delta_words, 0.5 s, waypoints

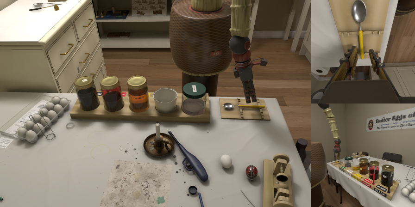R 398 755 961, 31 95 -3, 11 0 99, 35. Camera 837, -4 63 78, 100 6 0

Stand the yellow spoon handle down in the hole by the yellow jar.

R right 1 down 42 near 5 cw 1
